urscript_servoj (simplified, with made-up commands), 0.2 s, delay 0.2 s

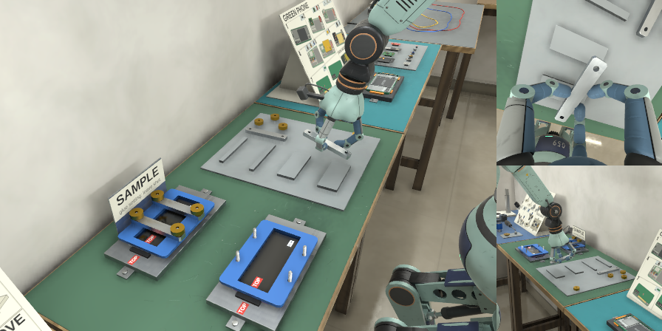R joints -3 0 133 0 23 101, 363 23 72, 22 2 -97, -14 -99 -5, 26, tips 0 -21 132, 18 11 132, -18 11 132. Torso joints 146. Base. Camera 137 805 554, 40 -73 -56, -88 -47 -2
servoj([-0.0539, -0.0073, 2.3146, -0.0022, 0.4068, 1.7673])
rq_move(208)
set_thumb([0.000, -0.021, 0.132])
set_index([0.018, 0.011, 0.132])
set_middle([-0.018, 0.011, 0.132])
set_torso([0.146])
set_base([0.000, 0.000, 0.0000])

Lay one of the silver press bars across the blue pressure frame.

servoj([-0.3295, -0.0179, 2.3120, -0.1887, 0.3716, 2.0951])
rq_move(234)
set_thumb([0.000, -0.018, 0.131])
set_index([0.018, 0.007, 0.131])
set_middle([-0.018, 0.008, 0.131])
